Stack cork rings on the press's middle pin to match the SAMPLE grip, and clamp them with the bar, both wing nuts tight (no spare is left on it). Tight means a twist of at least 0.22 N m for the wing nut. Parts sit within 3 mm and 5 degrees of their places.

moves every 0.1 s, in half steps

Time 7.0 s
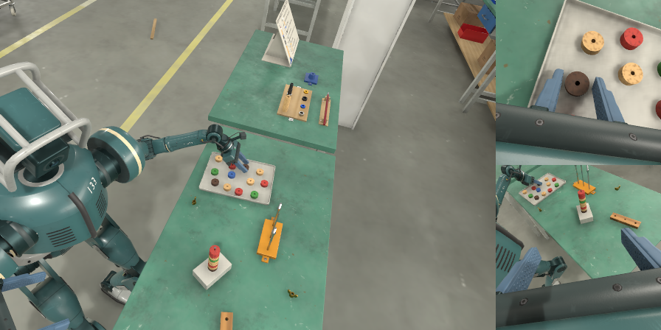C546 R429674313565551556567497426110e354706261 L535757493568573494491500400041e427745492

L500498500500500500460
hold
hold
hold
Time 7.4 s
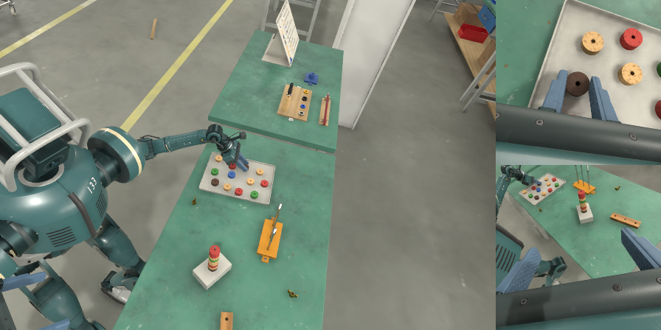C546 R429674313565551556567497426110e354706261 L535757493568573494491500400030e427744492

hold
hold
L500488500
L501468498
L502446486
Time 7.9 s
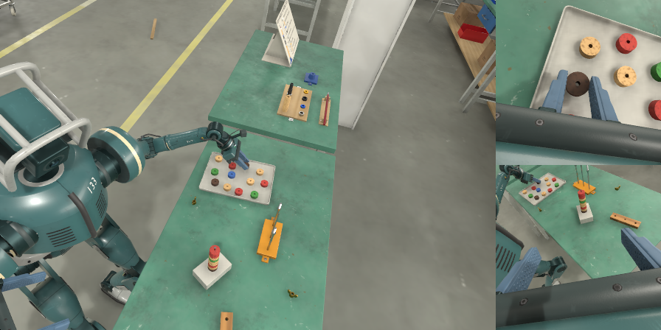C546 R429674313565551556567497426110e354706261 L535752493568573494491500400030e428744493

L505430466500502500500
L511432443500504500500
L514446423500504500500
L516458409500506500500
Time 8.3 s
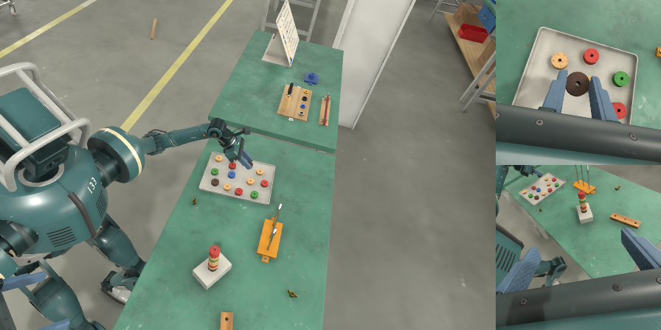C546 R429674313565551556567497426110e354706261 L537739479568573492488500401030e436739496

L515462403500506500500
L515464405500506500500
L514464407500506500500
L515464403498506499500
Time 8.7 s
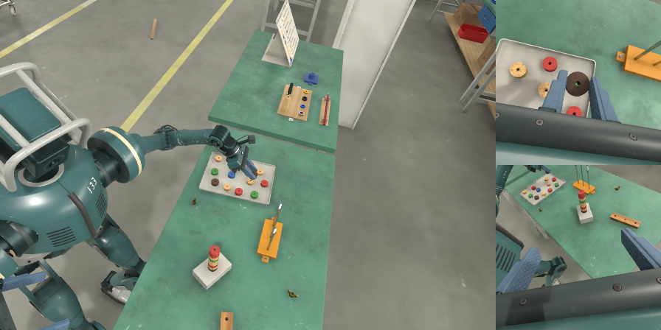C546 R429674313565551556567497426110e354706261 L540731458567573490484501401030e448732498

L515464403498506499500
L515464403498506499500
L515464405500508500500e568396510
L515468413
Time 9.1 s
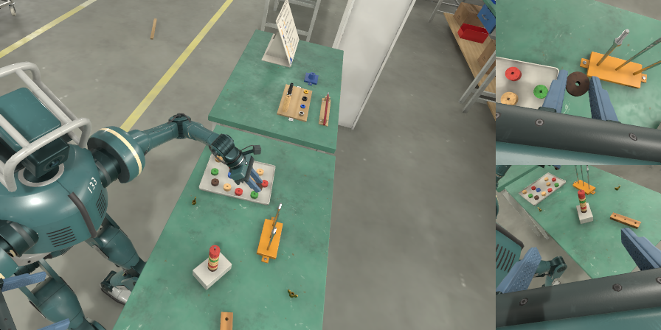C546 R429674313565551556567497425110e354706261 L543723437567573487480501402030e463715500

L511474428498504501500
L509476442498504501500
L510476445e522336479
Re506504500 L512472431500506500500e530348450
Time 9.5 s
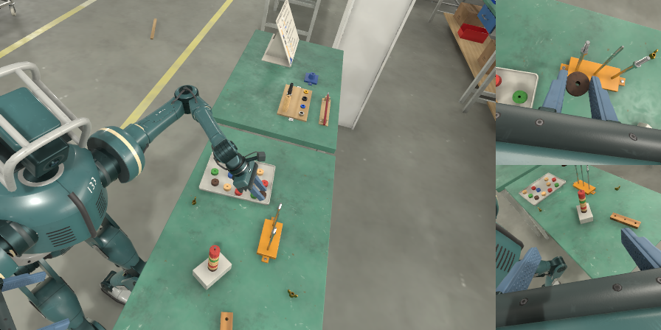C546 R429674313565551556567496426110e353706261 L545717424567573486479501402030e470681498

L513474419
L512476431498506499500
L506482454
L504490478
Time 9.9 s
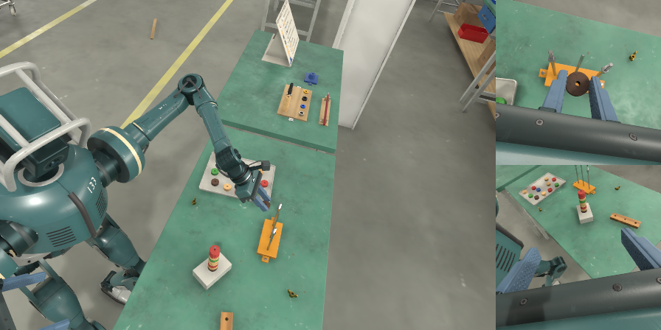C546 R429674313565551556567497426110e354707261 L547713411566573483475500403030e476661486

hold
hold
hold
L524498494
L548496490
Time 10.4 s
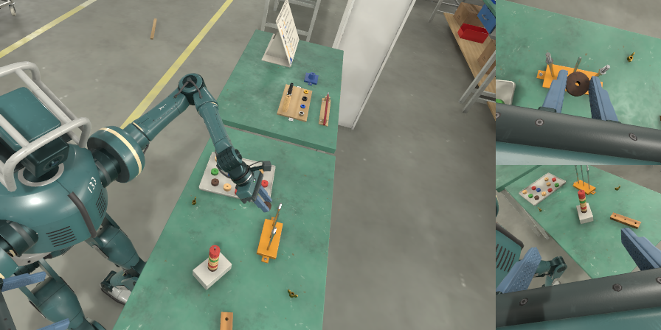C546 R429674313565551556567497426110e354707261 L549713410566573483475500403030e477660484

L554498490
L546500491
L526506495500500500500
L511512497
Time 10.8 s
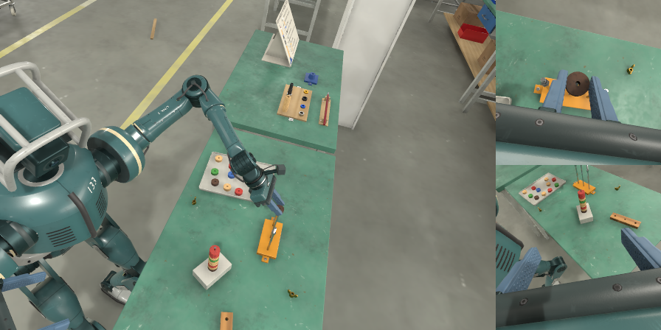C546 R429674313565551556567497426110e354707261 L558713408566573483475500403030e481657478

L504518499
L502524501
L500540500
L499558502
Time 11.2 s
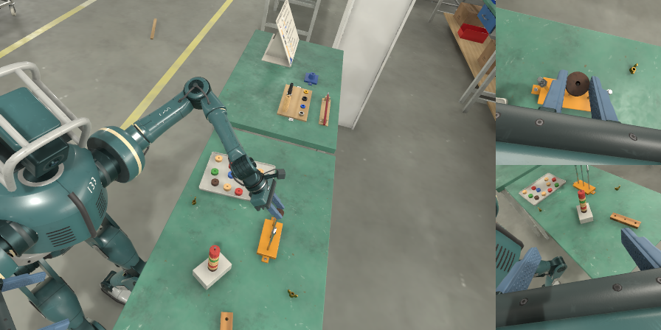C546 R429674313565551556567497426110e354707261 L559719408566573483475500403030e482658477

L499576502
L499582502
L499586502
L500588500
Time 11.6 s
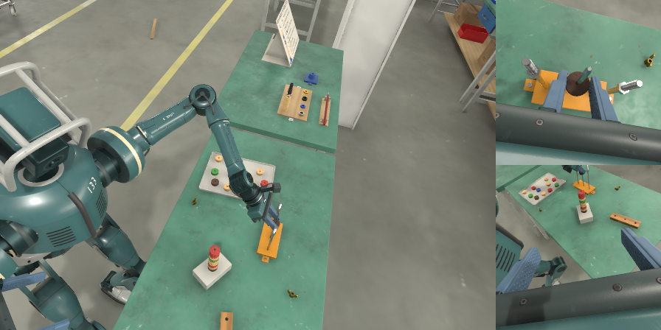C546 R429674313565551556567497426110e354707261 L559736408566573483475500403030e487664475

L499582502
L499572502
L499552502
L499536502
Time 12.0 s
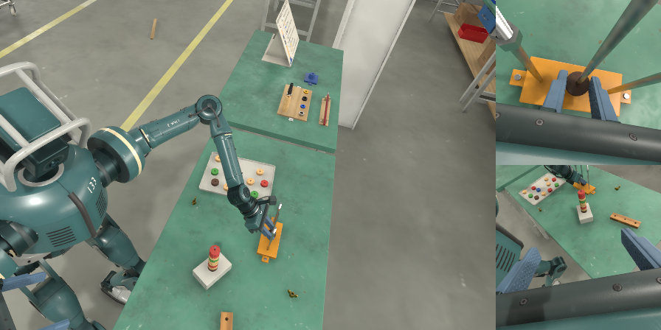C546 R429674313565551556567497426110e354707261 L559751408566573483475500403030e491670472

L499518502
hold
hold
L499500502500500500511
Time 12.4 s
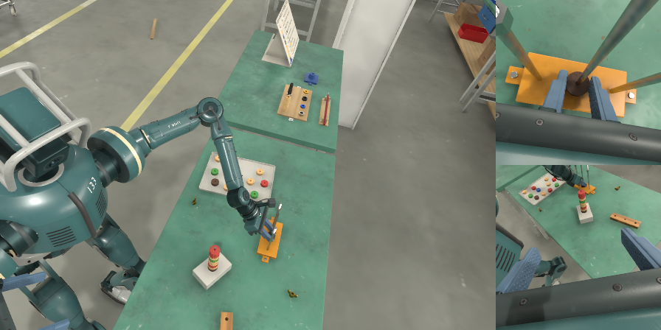C546 R429674313565551556567497426110e354707261 L559754408566573483475500403030e492672471

hold
hold
hold
L496498499
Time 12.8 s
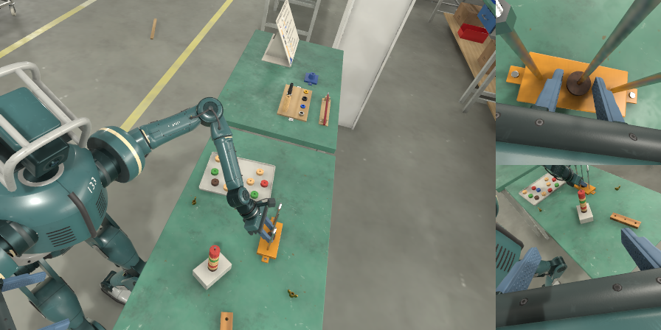C546 R429674313565551556567497426110e354707261 L559754408566573483475500403041e492672472

L481490503
L462482511
L447474527
L442474549499498502500
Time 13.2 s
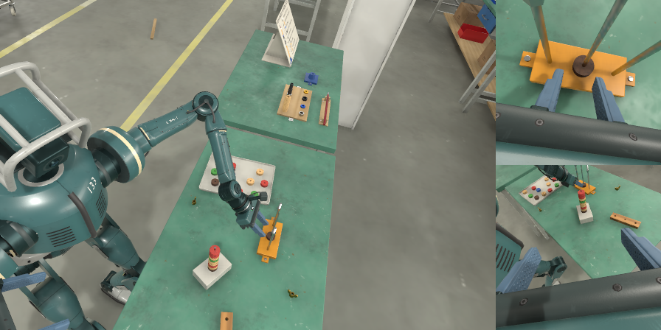C546 R429674313565551556567497426110e354707261 L550749413566573483475500403041e487672479

L456484573501496504500
L477494587501496504500
L489500582
L490502568499498502500e420648560
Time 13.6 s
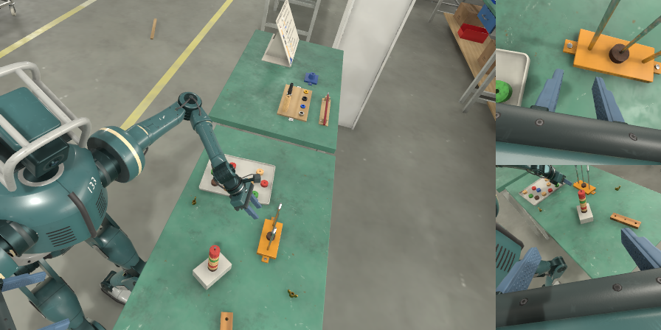C546 R429674313565551556567497426110e355707261 L545748430565574485477500403041e471688498

L493502566501496502500
L492504585503496505500
L491502597501496504500
L489504605501494504500
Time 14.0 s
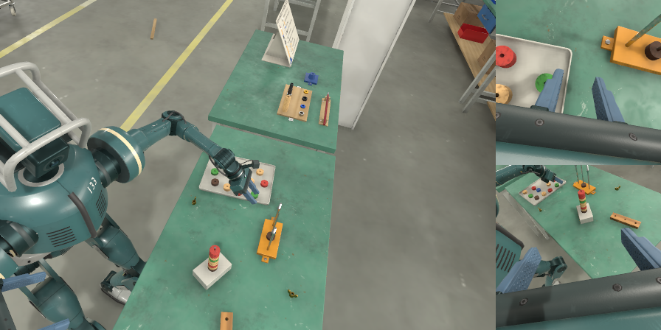C546 R429674313565551556567497426110e354707261 L543749449563577487480499402041e454715504

L490502601501494502500
L490500599503494503500
L490500593503494503500
L492500570501496502500
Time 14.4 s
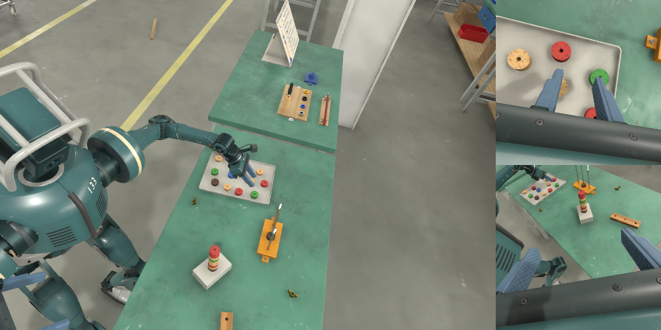C546 R429674313565551556567497426110e354707261 L541749469562578490484500401041e441724504

L495502548499498502500
L499502527
L500500508
hold
hold
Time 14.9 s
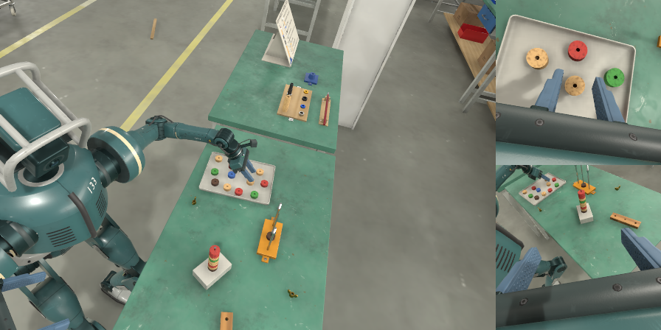C546 R429674313565551556567497426110e354707261 L540749474561579490484500401041e439725504

L502512501
L502526501
L500528500
L501524498
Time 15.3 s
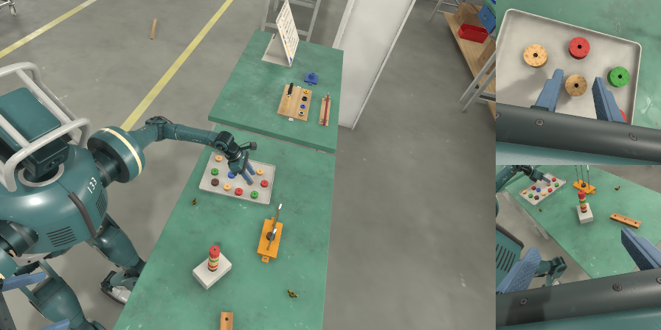C546 R429674313565551556567497426110e354707261 L541753474561579490485500401041e438726504

L501522498
L500522500
hold
L500504500
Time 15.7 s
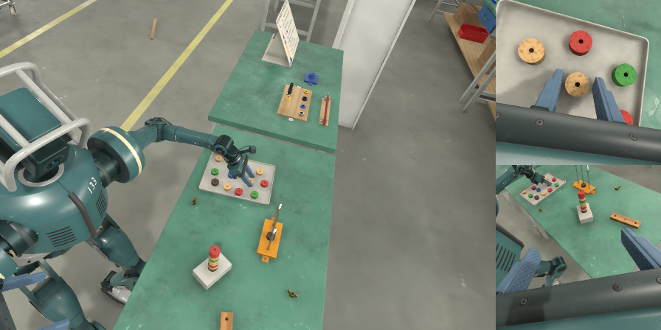C546 R429674313565551556567497426110e354707261 L541757474561579490484500401041e437727504

hold
hold
L500500500500500500460
hold
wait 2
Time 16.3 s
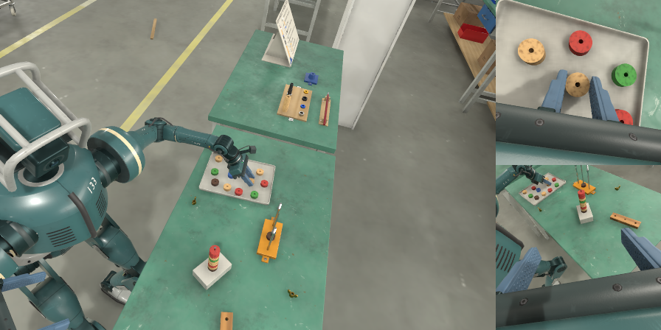C546 R429674313565551556567497426110e354707261 L541757474561579490484500401031e437727504

hold
hold
L500486500e503490505
L500462500
L502440486
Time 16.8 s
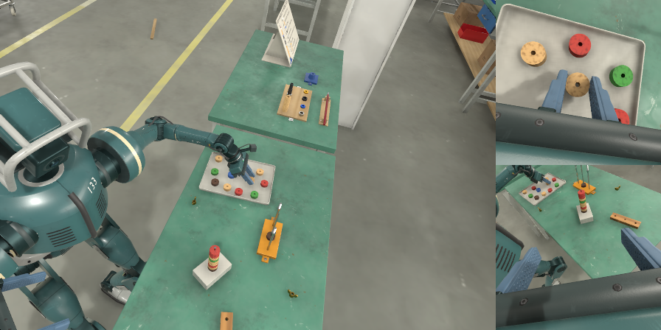C546 R429674313565551556567497426110e355707261 L541753474561579490485500401031e438725504

L506424462
L511424437502502501500
L514438417
L516450407499504502500
